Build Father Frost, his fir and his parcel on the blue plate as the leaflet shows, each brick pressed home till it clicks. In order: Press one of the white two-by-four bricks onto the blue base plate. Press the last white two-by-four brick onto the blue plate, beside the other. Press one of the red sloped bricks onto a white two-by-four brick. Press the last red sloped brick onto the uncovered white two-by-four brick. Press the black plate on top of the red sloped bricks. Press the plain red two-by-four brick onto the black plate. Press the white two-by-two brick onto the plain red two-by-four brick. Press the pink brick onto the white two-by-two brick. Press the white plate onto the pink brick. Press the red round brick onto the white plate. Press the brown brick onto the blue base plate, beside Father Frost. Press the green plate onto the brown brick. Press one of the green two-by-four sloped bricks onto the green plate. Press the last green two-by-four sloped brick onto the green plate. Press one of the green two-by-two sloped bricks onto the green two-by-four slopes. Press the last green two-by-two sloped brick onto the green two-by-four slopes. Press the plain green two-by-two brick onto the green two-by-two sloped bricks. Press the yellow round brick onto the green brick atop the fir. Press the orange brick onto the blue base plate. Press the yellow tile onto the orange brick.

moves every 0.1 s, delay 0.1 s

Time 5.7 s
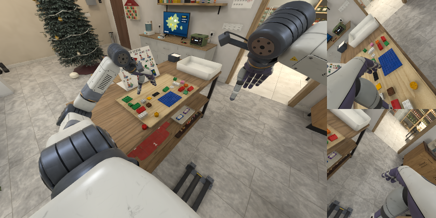C545 R571561334500600500568500573096t515488623i521606624m504606625r487607622l472604602e603532251 L477588379500600500432500427096t515512623i521394624m504394625r487393622l472396602e407589325 E543544

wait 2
Li501500500r500511501l500502501
Li502500500m501500500r500542494l502524507
Li502500500m502500500r502563467l506554496
Lr503551448l507561468
Lr502523457l505538455
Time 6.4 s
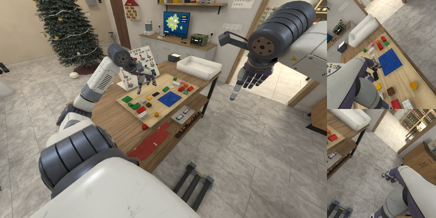C545 R571561334500600500568500573096t515488623i521606624m504606625r487607622l472604602e603532251 L477588379500600500432500427096t515512623i523395624m505394625r488438613l474424609e407589325 E543544

Ll501511465
Ll500500486
Lr500500498l500498495
Lr500500498l500499497
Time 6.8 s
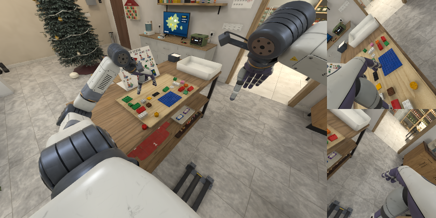C545 R571561334500600500568500573096t515488623i521606624m504606625r487607622l472604602e603532251 L477588379500600500432500427096t515512623i523394624m506394625r490461570l478462563e407589325 E543544

L503500500500501500500r500500498
L507499500501502500500r500500498l501500499
L512499500502503500500l501500499
L517499500502505501500r500500499
L521499499503506501500r500499499
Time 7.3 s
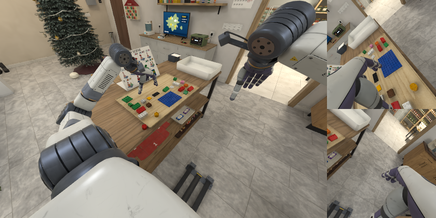C545 R571561334500600500568500573096t515488623i521606624m504606625r487607622l472604602e603532251 L479587379500600501430501428096t515512623i523394624m506394625r490461568l479461560e407588325 E543544

L523500499503507501500
L526501498503508501500r500499499
L527502497503508501500
L526503496503508502500
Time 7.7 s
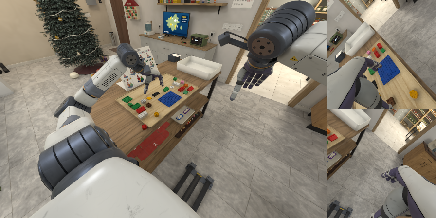C545 R571561334500600500568500573096t515488623i521606624m504606625r487607622l472604602e603532251 L488587378498600505424502435096t515512623i523394624m506394625r490460567l479461560e407581329 E543544

L524506496503508502500
L521508496503508502500e500476507
L518511496502507502500e498473505
L513514496501506502500e494468502
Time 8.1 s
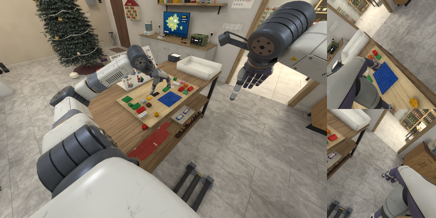C545 R571561334500600500568500573096t515488623i521606624m504606625r487607622l472604602e603532251 L496589377496600509418502443096t515512623i523394624m506394625r490460566l479461560e407572333 E543544

L507516497500504502500e494468500
L500518498500503502500e491467497
L493518499
L487519500499500501500e488467490
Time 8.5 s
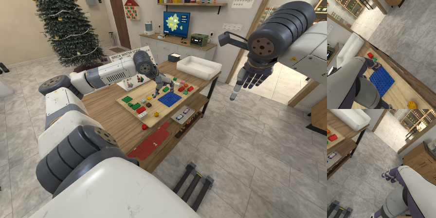C545 R571561334500600500568500573096t515488623i521606624m504606625r487607622l472604602e603532251 L500595376493599510414499449096t515512623i523394624m506394625r490460566l479461560e405560333 E543544

L482520501498498501500e489472489
L477519502498496500500e487475485
L472518503498495499500e486474482
L468518501498494499500e486477480
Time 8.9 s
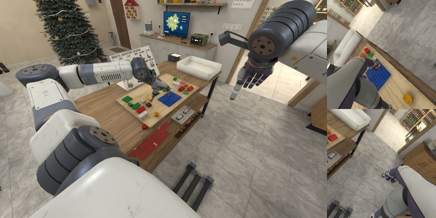C545 R571561334500600500568500573096t515488623i521606624m504606625r487607622l472604602e603532251 L494603376492599509415497448096t515512623i523394624m506394625r490460566l479461560e401548328 E543544

L467518501497493498500e487480480
L467516500497492498500e488482480
L467514500497491497500e487486479
L469513499498491497500e488489480
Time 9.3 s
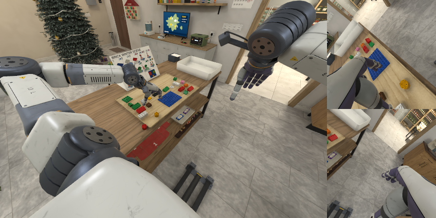C545 R571561334500600500568500573096t515488623i521606624m504606625r487607622l472604602e603532251 L482609377493600505420497440096t515512623i523394624m506394625r490460566l479461560e396540321 E543544

L472511498498492497500e489492481
L475510497498493498500e491494484
L478508497499494498500e492495485
L483507498499495498500e494495488
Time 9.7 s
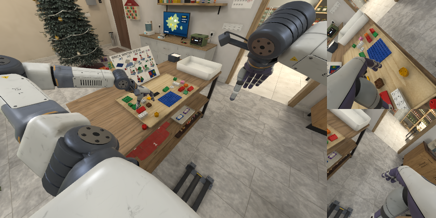C545 R571561334500600500568500573096t515488623i521606624m504606625r487607622l472604602e603532251 L472613376497600502426499433096t515512623i523394624m506394625r490460566l479461560e392537314 E543544

L487506498499496498500e496497491
L491503499e497499494
L496501500500499499500
hold
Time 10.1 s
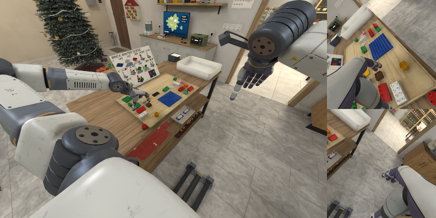C545 R571561334500600500568500573096t515488623i521606624m504606625r487607622l472604602e603532251 L466616375500600500431500428096t515512623i523394624m506394625r490460566l479461560e390535310 E543544

L500500500
hold
hold
L500505500t500494501i500510501m500507500
L500511500t500488501i500514501m500512500
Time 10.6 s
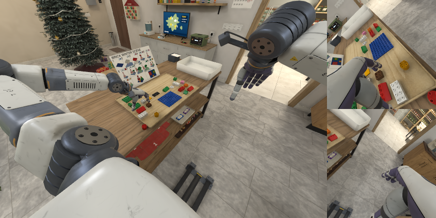C545 R571561334500600500568500573096t515488623i521606624m504606625r487607622l472604602e603532251 L465616375500600500431500428096t515512623i523395624m506394625r490460566l479461560e389535309 E543544

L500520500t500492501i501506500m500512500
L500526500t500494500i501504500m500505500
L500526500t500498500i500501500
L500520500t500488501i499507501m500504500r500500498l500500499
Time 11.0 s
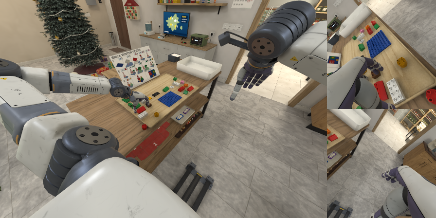C545 R571561334500600500568500573096t515488623i521606624m504606625r487607622l472604602e603532251 L465624375500600500431500428080t515501624i524406625m506406625r490460566l479461560e390537312 E543544

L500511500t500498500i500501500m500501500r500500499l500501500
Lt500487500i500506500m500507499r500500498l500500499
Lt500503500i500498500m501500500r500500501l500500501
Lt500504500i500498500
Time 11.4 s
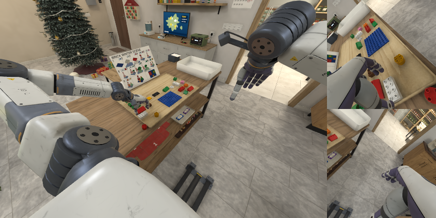C545 R571561334500600500568500573096t515488623i521606624m504606625r487607622l472604602e603532251 L465628375500600500431500428070t515494625i524410626m506409625r490460565l479461559e391539314 E543544

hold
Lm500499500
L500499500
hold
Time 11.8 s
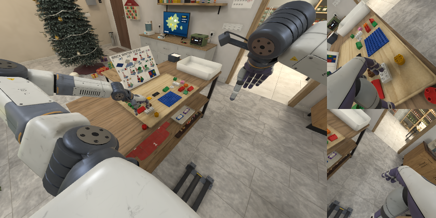C545 R571561334500600500568500573096t515488623i521606624m504606625r487607622l472604602e603532251 L465628375500600500431500428075t515498625i524408626m507408625r490460566l478461560e391539314 E543544

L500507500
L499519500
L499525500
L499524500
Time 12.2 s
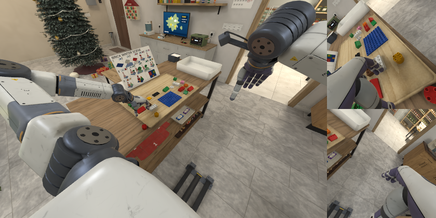C545 R571561334500600500568500573096t515488623i521606624m504606625r487607622l472604602e603532251 L465632375500600500431500428075t515498625i524408626m507408625r490460566l478461560e392540315 E543544

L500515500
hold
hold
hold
